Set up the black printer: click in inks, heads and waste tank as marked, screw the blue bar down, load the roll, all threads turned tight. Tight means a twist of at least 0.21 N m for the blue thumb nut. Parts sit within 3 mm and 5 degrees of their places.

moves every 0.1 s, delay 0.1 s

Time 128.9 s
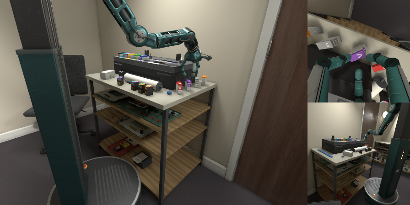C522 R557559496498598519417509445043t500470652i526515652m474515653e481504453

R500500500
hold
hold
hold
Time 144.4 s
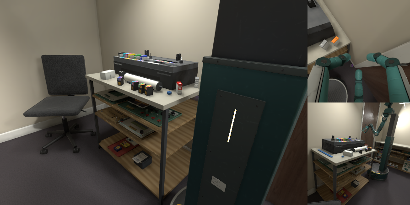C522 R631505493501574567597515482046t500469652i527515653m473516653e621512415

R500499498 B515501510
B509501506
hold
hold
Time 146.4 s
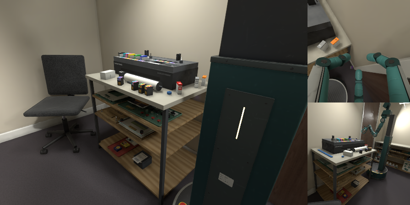C522 R631514497499574567598515485046t500469652i527515653m473516653e623523418

R500527500e498523497
R500525500e499523498
R500522500e500522500
R500520500e501521501
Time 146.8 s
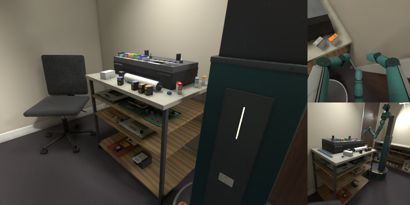C522 R631526497499574567598515485046t500469652i527515653m473516653e623532418

R500521500e500521501
R500521500e500521500
R500520500e500521500
R500521500e500521500
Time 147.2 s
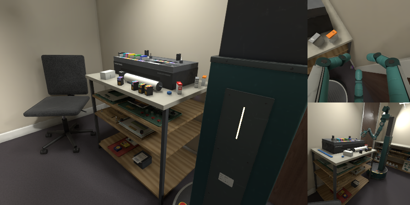C522 R631533497499574567598515485046t500469652i527515653m473516653e623541418

R500521500e500521500
R500521500e500521500
R500521500e500521500
R500521500e500521500
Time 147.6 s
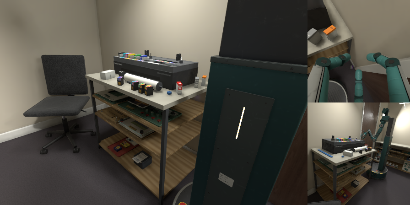C522 R631542497499574567598515485046t500469652i527515653m473516653e623550418

R500521500e500521500
R500521500e500521500
R501521500e500521500
R501521500e500521500
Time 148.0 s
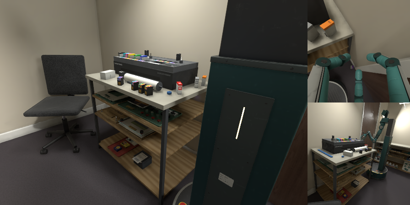C522 R631551497499574567598515485046t500469652i527515653m473516653e623559418

R500520500e500521501
R500520500e500521501
R500520500e500521501
R500520500e500521500
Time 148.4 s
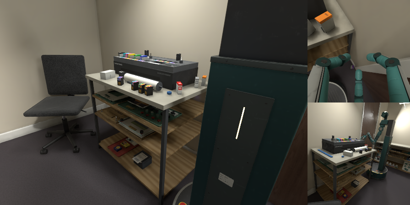C522 R632560497499574567598515485046t500469652i527515653m473516653e623567418

R500520500e500521500
R500522500e499521499
R500522500e500521499
R500521500e500521500
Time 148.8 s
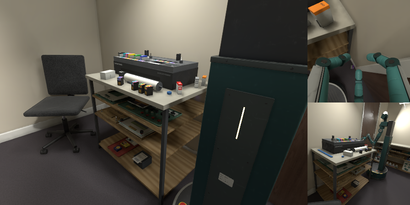C522 R632570497499574567598515485046t500469652i527515653m473516653e623576418

R500520500e500521500
R500520500e500521500
R500521500e500521500
R500521500e500521500
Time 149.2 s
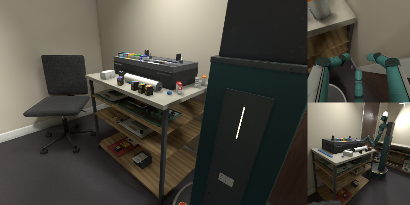C522 R632577497499574567598515485046t500469652i527515653m473516653e623585418

R500521500e500521500
R500521500e500521500
R500520500e500521501
R500521500e500521500
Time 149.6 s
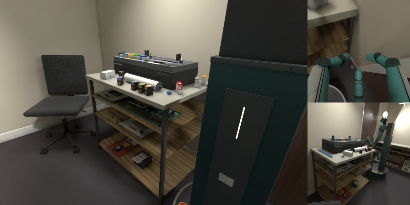C522 R632586497499574567598515485046t500469652i527515653m473516653e623593418

R500521500e500521500
R500521500e500521500
R500520500e500521501
R500520500e500521501
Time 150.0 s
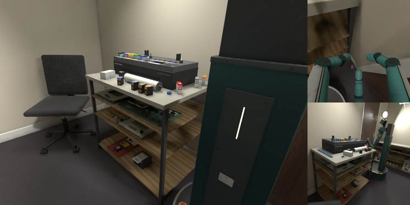C522 R632594497499574567598515485046t500469652i527515653m473516653e623602418

R500519500e501521501
R500517500e502520503
R500514500e502518503
R500510500e501513502
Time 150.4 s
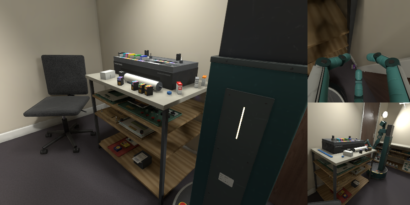C522 R632603497499574567598515485046t500469652i527515653m473516653e623610419

R500506500e500507500
R500503499e500503499
hold
hold
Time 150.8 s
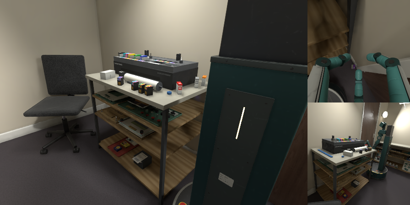C522 R632604497499574567598515485046t500469652i527515653m473516653e624612419

hold
R500502501
R500505501e500504500
R500509500e500509500
R500514499e500514500
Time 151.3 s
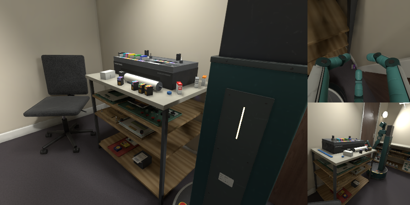C522 R632606497499574567598515485046t500469652i527515653m473516653e623614419

R500518500e500518500
R500522500e499521499
R500527500e498523497
R500526500e498523497
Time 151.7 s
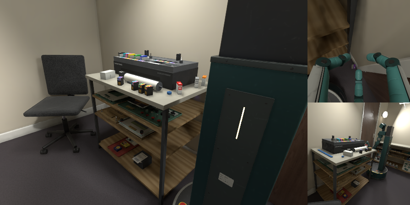C522 R632614497499574567598515485046t500469652i527515653m473516653e623622418

R500523500e499522499
R500520500e500521500
R500521500e500521500
R500521500e500521501
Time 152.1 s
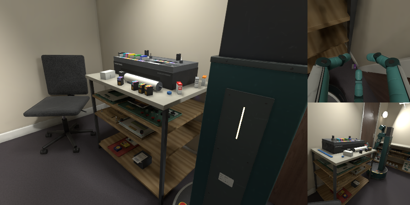C522 R632624497499574567598515485046t500469652i527515653m473516653e623631418

R500521500e500522500
R500522500e500522500
R500522500e500522500
R500522500e500522500
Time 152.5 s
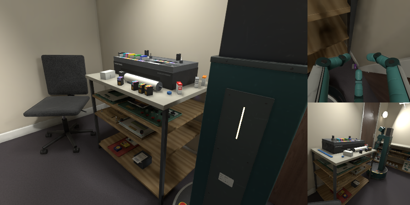C522 R631633497499574567598515485046t500469652i527515653m473516653e623640418

R500520500e500521501
R500521500e500521500
R500521500e500521500
R500521500e500521500
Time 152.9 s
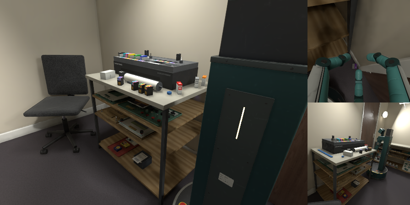C522 R631641497499574567598515485046t500469652i527515653m473516653e623649418

R500521500e500521500
R500521500e500521500
R500521500e500521500
R500521500e500521500
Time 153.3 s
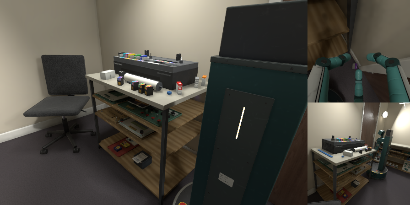C522 R631651497499574567598515485046t500469652i527515653m473516653e623658418

R500521500e500521500
R500521500e500521500
R500520500e501521501
R500517500e502521503
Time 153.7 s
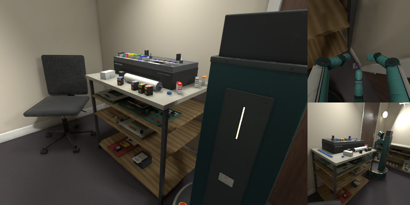C522 R631659497499574567598515485046t500469652i527515653m473516653e623667418

R500512500e503517504
R500506500e502509503
R500502500
hold
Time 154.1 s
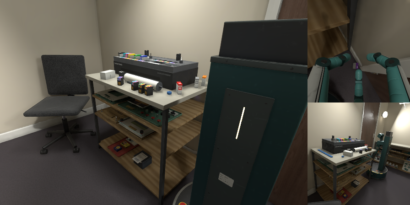C522 R632663497499574567598515485046t500469652i527515653m473516653e624671419

hold
hold
hold
R502513500500497496500t500501500i499500500m501499500
